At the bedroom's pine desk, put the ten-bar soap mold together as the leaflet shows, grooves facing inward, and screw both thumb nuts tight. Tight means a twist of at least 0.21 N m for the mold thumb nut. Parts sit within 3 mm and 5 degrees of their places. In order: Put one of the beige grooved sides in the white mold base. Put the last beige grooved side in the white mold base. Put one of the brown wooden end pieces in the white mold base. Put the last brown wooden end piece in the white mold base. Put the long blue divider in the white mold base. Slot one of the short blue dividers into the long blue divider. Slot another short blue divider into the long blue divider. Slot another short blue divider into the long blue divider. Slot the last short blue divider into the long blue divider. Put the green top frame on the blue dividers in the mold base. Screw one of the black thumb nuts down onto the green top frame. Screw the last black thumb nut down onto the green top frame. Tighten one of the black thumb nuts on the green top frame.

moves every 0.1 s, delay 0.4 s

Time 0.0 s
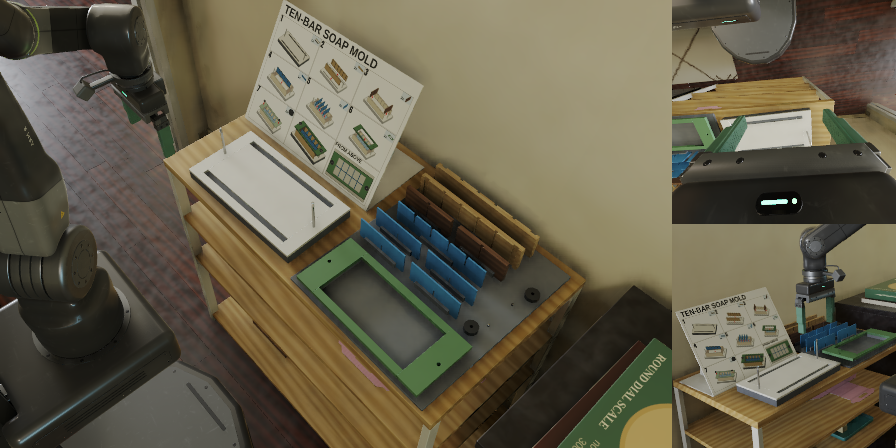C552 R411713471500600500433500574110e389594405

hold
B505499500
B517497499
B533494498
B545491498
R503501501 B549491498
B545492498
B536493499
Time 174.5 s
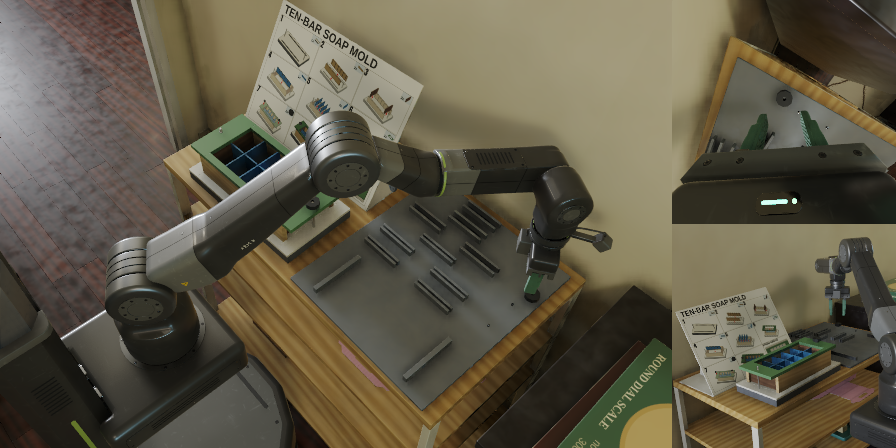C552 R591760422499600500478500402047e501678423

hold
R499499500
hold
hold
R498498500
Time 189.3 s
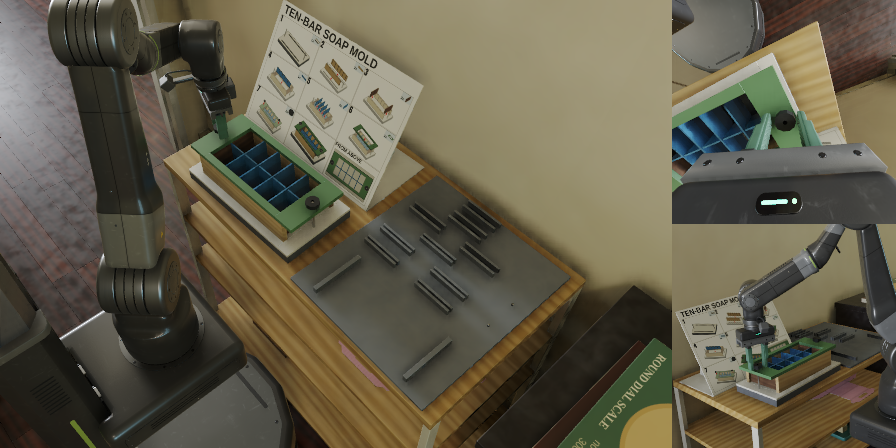C552 R433749515500600500442500581037e414635443

R500499500500447500500
R500499499500447499500
R500499499500447499500
R500499499500448500500
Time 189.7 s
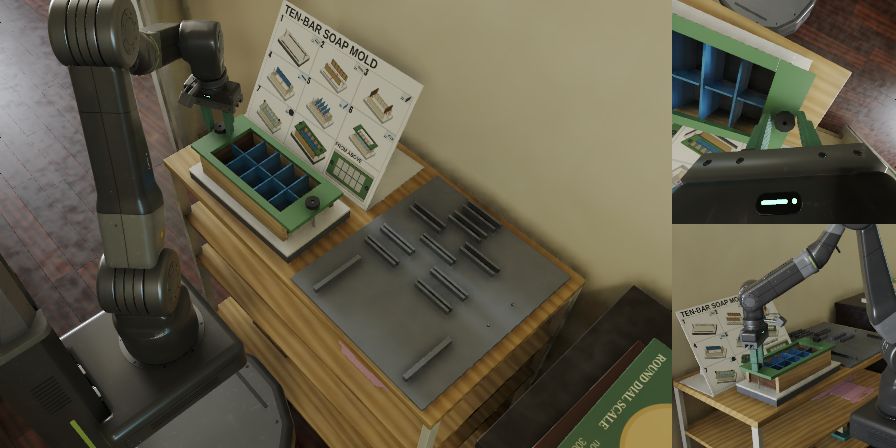C552 R433750515500600500401500514037e414635444

R501500499500448500500
R501500499500447500500
R500499499500447500500
R500499499500447500500
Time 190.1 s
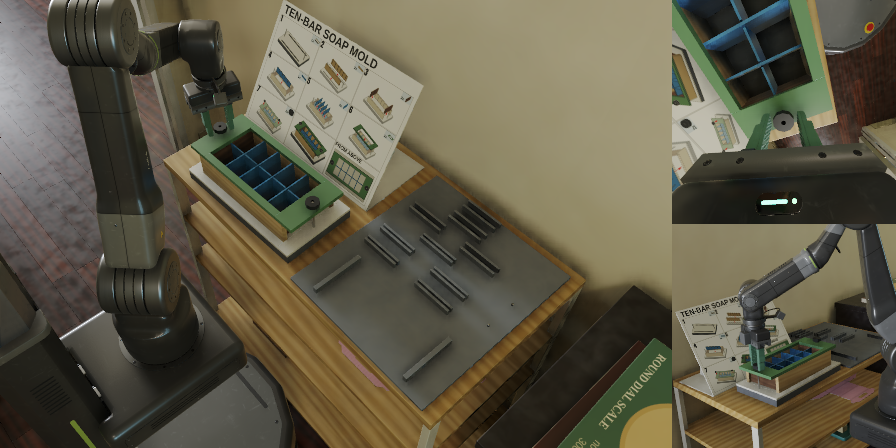C552 R433749515500600500421500438037e414635443

R500499499500447500500
R500500499500447500500
R500500500500447500500
R500499500500447500500
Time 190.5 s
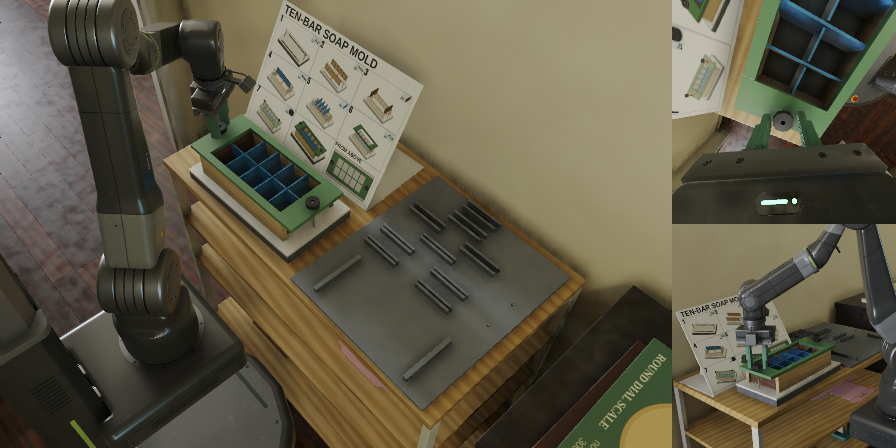C552 R433749515500600500480500402037e414635443

R500499499500448500500
R500499499501460500500
R500499499501480500500
R501499499500495500500
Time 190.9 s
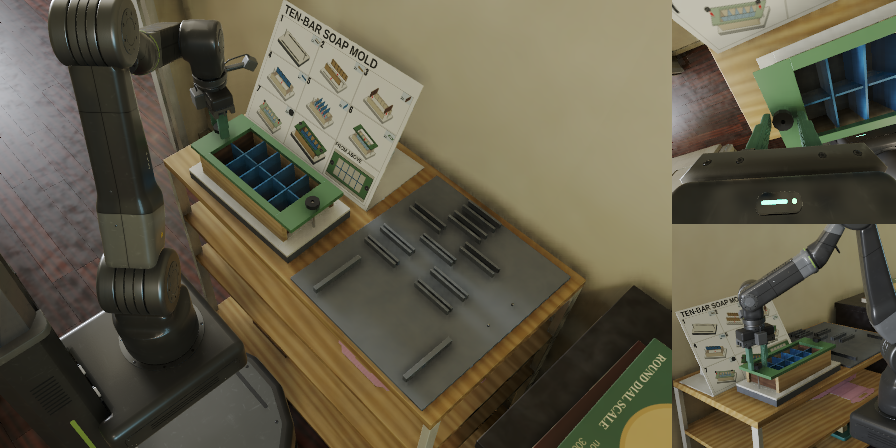C552 R433749515500600500566500425037e414635444

hold
R500500499500501500463
hold
hold
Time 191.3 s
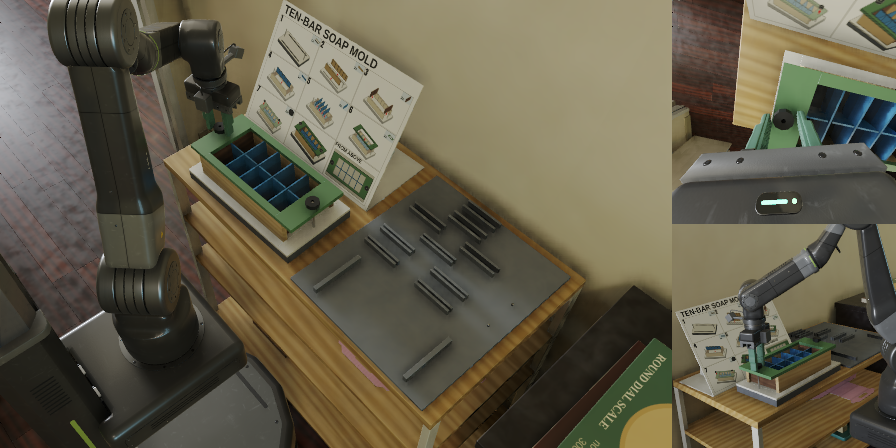C552 R433749515500600500589500454037e414635443

hold
hold
hold
R501499499500512500500
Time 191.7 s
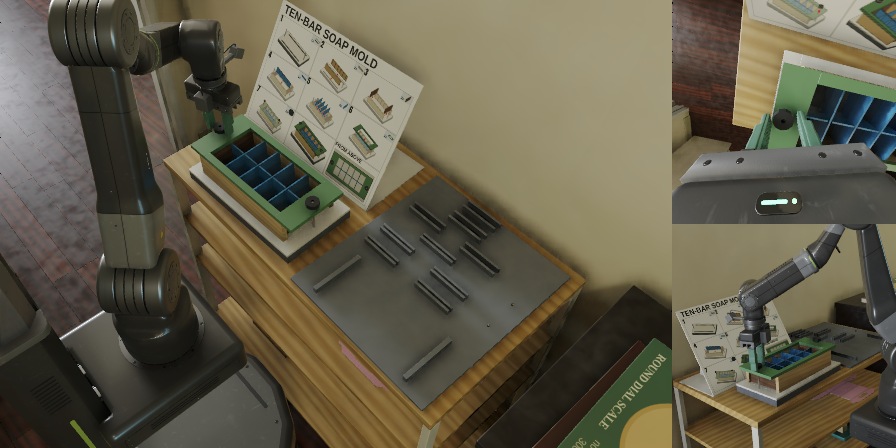C552 R433749515500600500588500453028e414635443

R501499499500533500500
R501499499500548500500
R501499499500553500500
R501499499500554500500
R501499498500554500500
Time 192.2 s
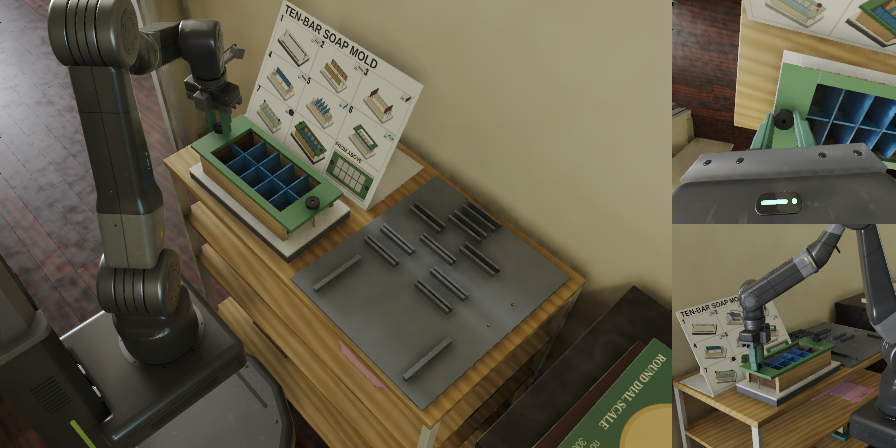C552 R433749515500600500581500441028e414635444

R502499498500553500500
R502500498500553500500
R502500498500554500500
R502500497500554500500
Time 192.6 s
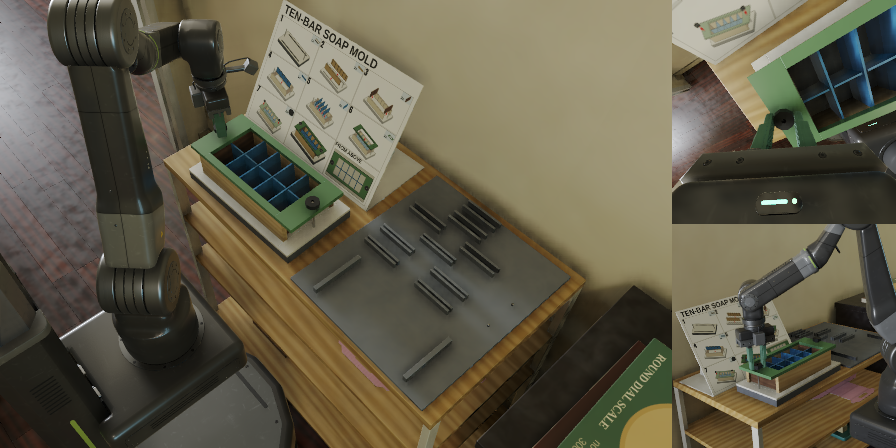C552 R432749516500600500515500401028e413635444

R501500497500554500500
R501500497500554500500
R501500497500553500500
R501500497500553500500
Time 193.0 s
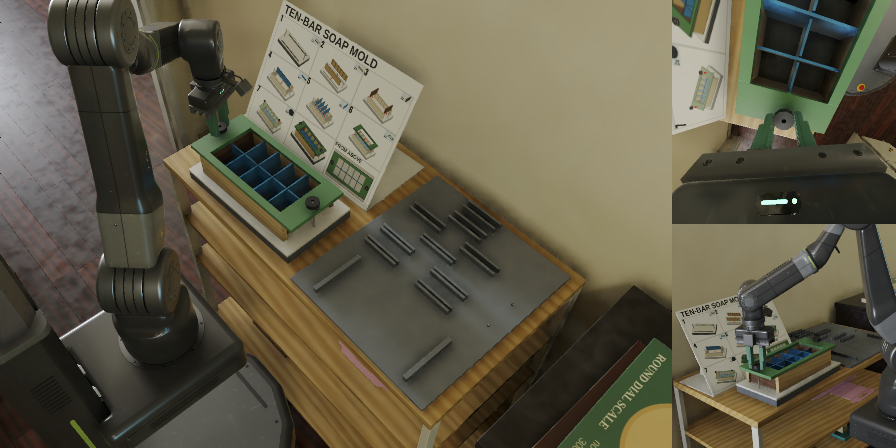C552 R433749516500600500439500421028e414635444

R501500496500554500500
R501500496500554500500
R500500496499554500500
R500500497499554500500
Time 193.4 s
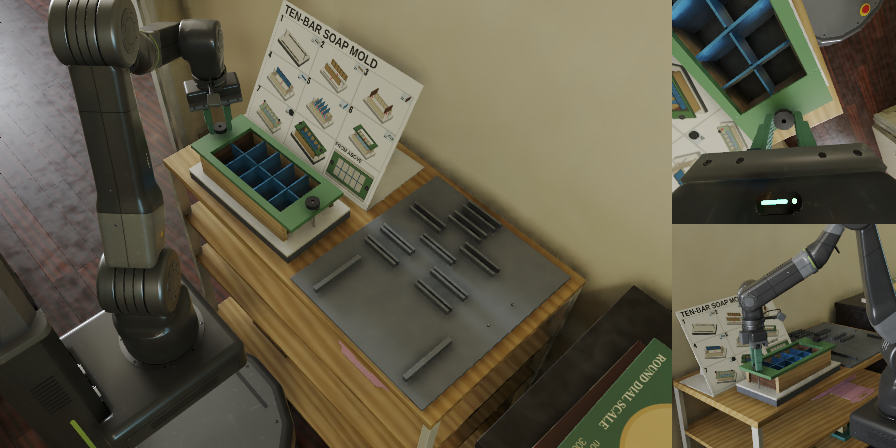C552 R433749516500600500401500489028e414635444

R500500497500553501500
R500500497500553501500
R500500497500554501500
R499500497500554501500
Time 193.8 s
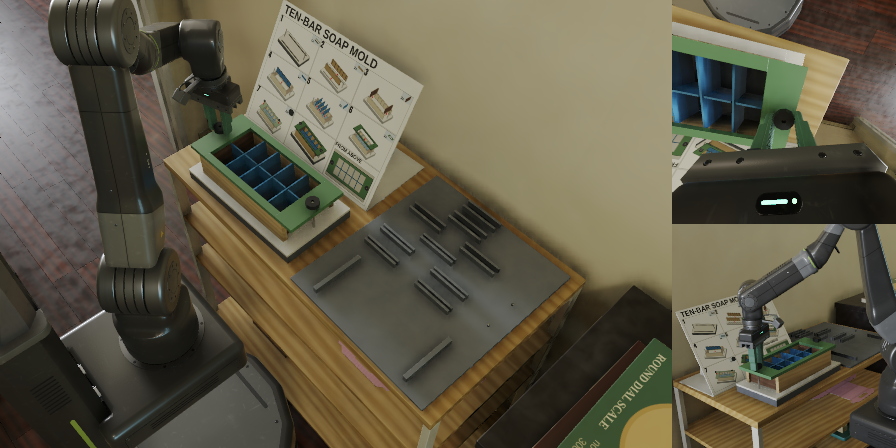C552 R433750516501600500424500565028e414635444

R499500497500554501500
R499500498500554500500
R499500498500553500500
R499500498500553501500
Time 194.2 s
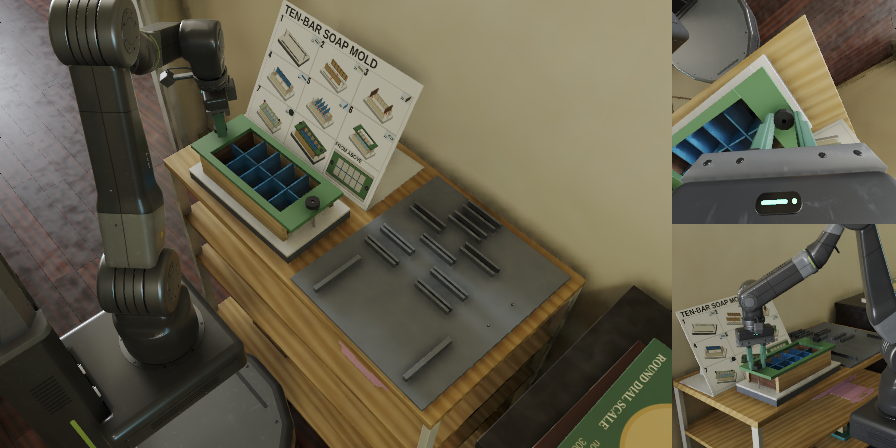C552 R433750516500600500494500600028e414635444

R500500498500554501500
R500500499500554500500
R500500499500541500500
R500500499500519500500
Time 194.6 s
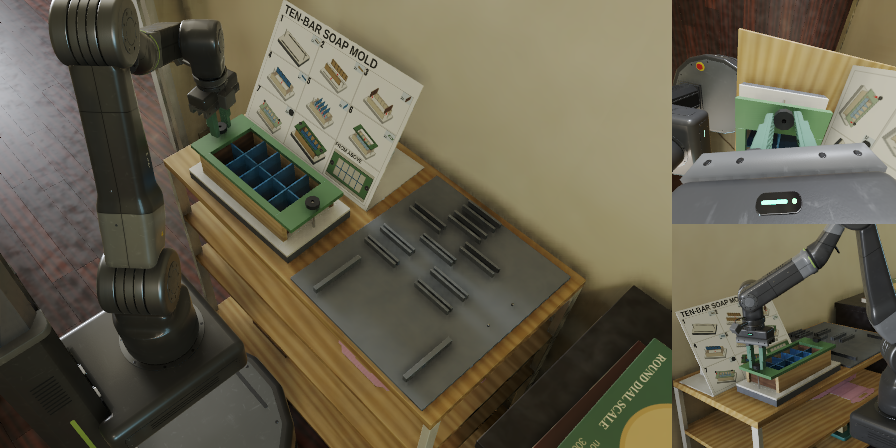C552 R433750515500600500568500574028e414635444

hold
hold
R500500499500500500514
R500500499500500500509
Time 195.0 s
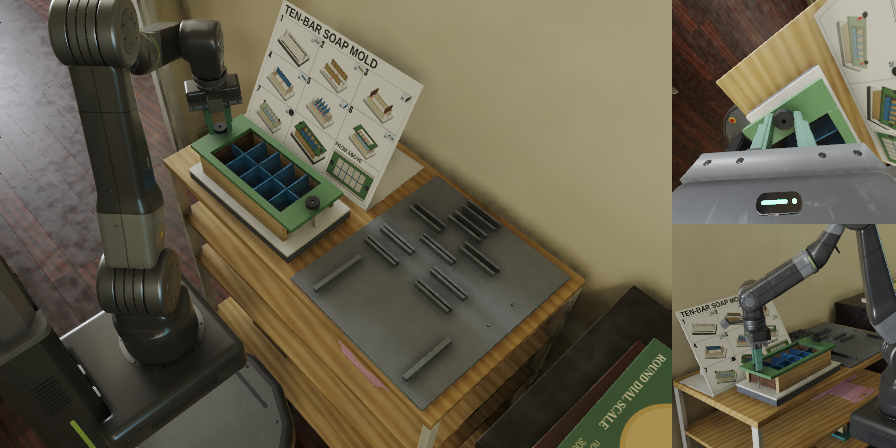C552 R433750515500600500599500516028e414635444

hold
hold
hold
hold
R500499499501496500500
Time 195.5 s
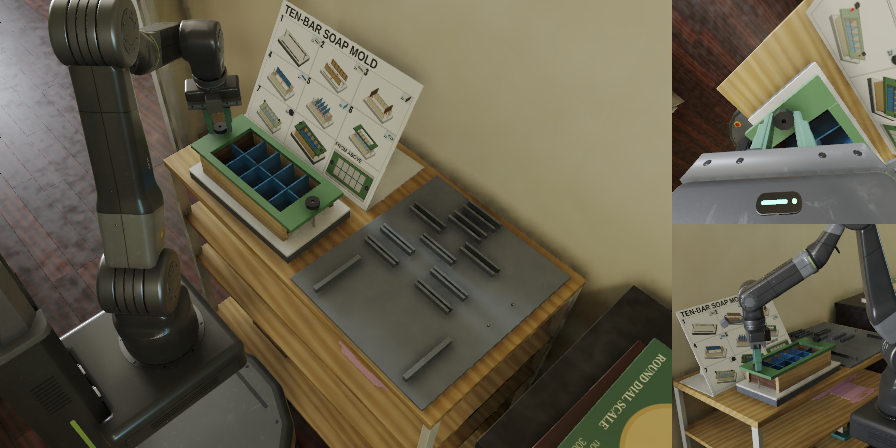C552 R433750515500600500599500514042e414635444

R500499499501478500500
R500499499500458500500
R501500499499449500500
R501500499500447500500
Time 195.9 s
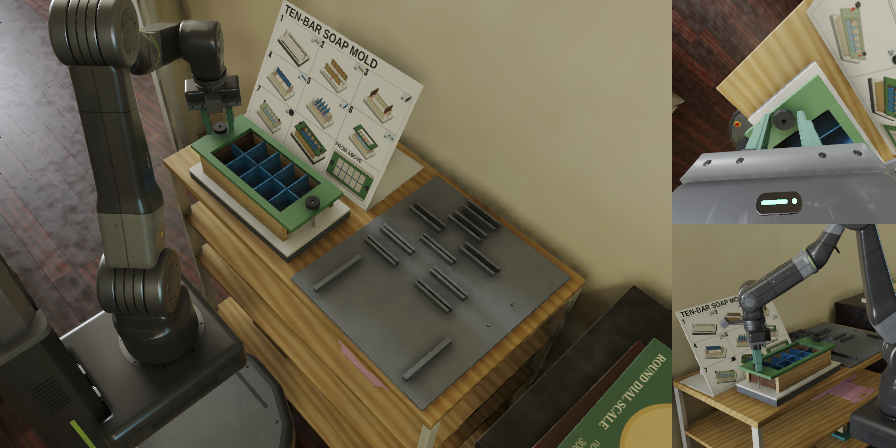C552 R433750515500600500599500515037e414635444

R500499499500447500500
R500499499500447500500
R500500500500447500500
R500500499500448500500
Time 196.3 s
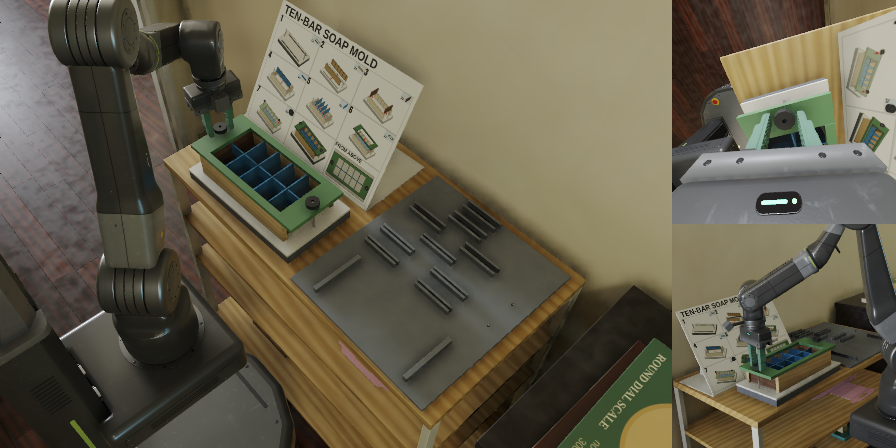C552 R433750515500600500571500570037e414635444

R500499499500448500500
R500499499500447500500
R500499499500447500500
R500500499500447500500
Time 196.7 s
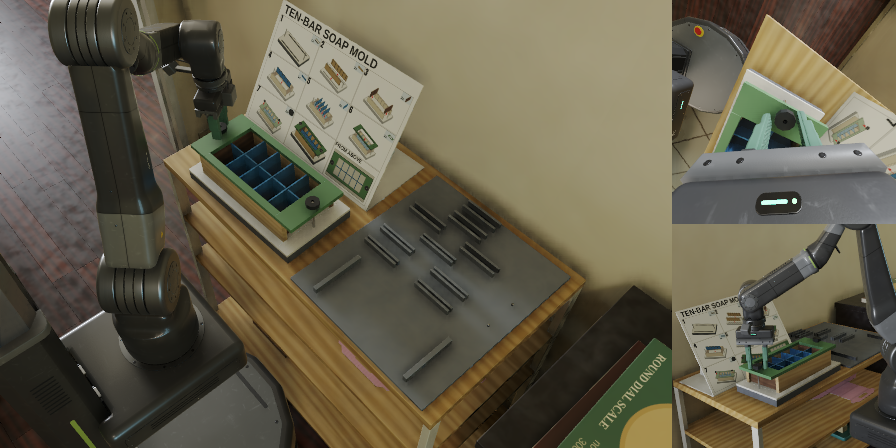C552 R433750515500600500498500600037e414635444

R501500499500447500500
R501500500500447500500
R500499500500447500500
R500499499500447500500
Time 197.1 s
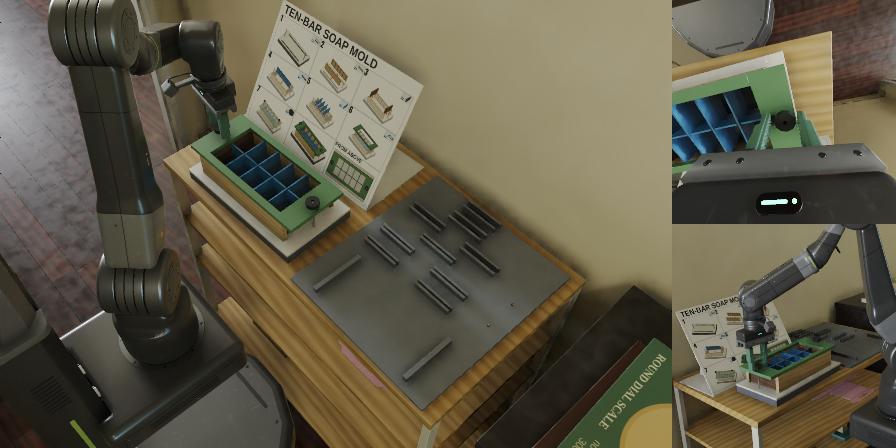C552 R433750515500600500427500568037e414635444

R500499499500447500500
R500499499500448499500
R500500499500448499500
R500500499500447500500
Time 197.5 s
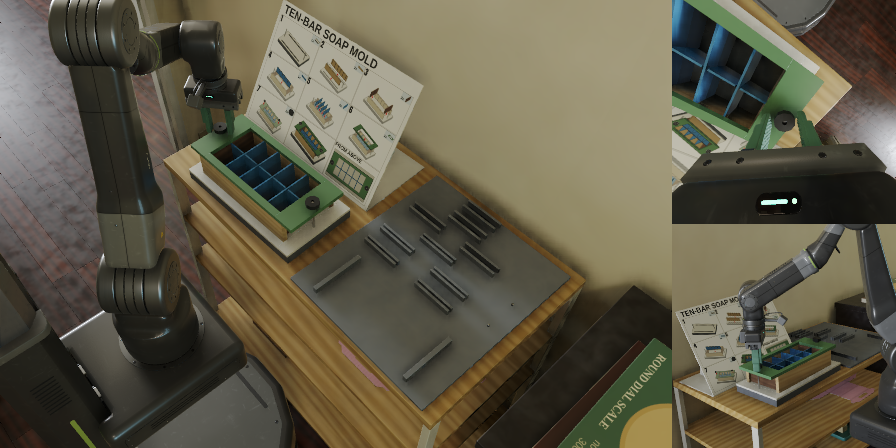C552 R433750515500600500400500504037e414635444

R501500499500447500500
R501499499500447500500
R500499499500447500500
R500499500500447500500
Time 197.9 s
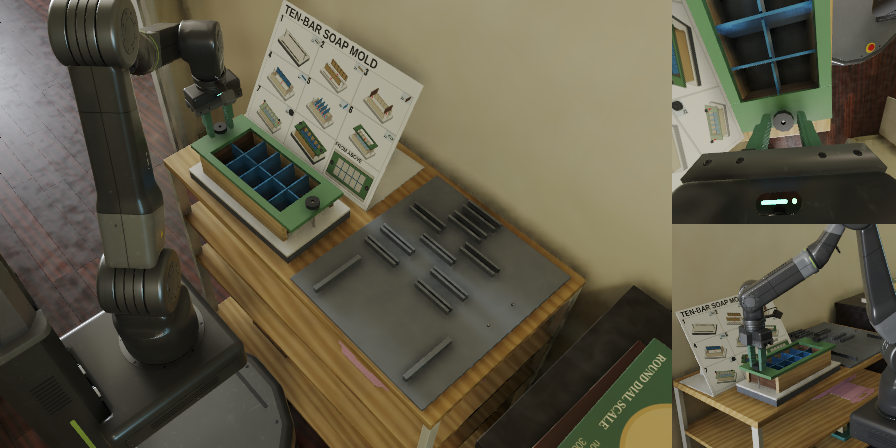C552 R433750515500600500435500424037e414635444

R500499499500447500500
R500500499500447500500
R500500499500448500500
R500499499500451500500
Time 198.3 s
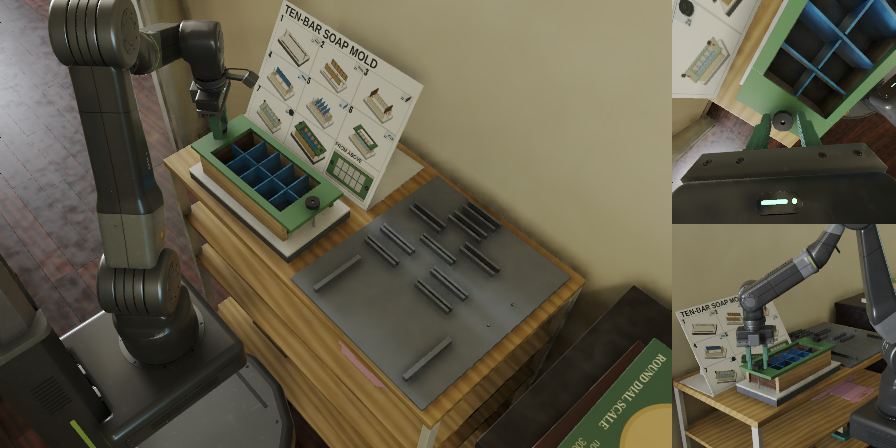C552 R433750515500600500511500401037e414635444

R500499499501469500500
hold
R500500499500499500500
R500500499500500500463
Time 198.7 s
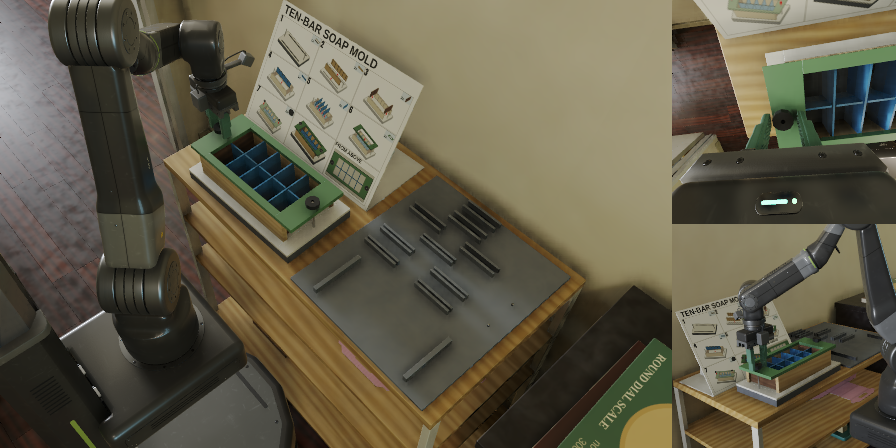C552 R433750515500600500579500438037e414635444

hold
hold
hold
hold
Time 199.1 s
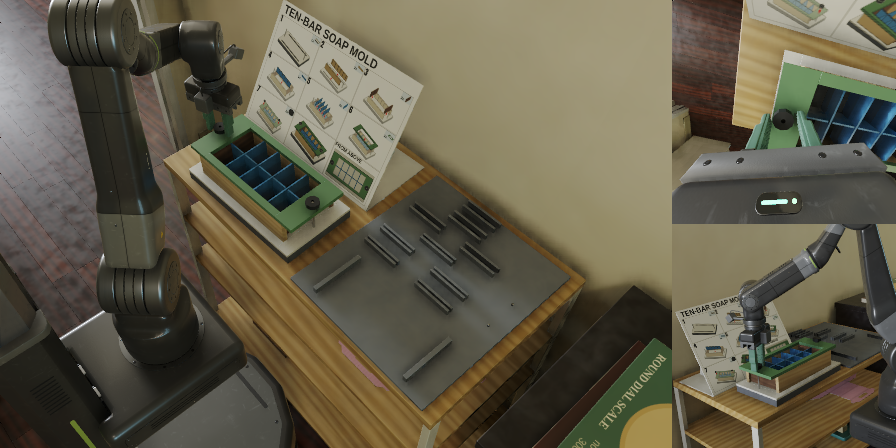C552 R433750515500600500589500454037e414635444

R501499499
R501499499500504500500
R501499499500523500500
R501499499500543500500
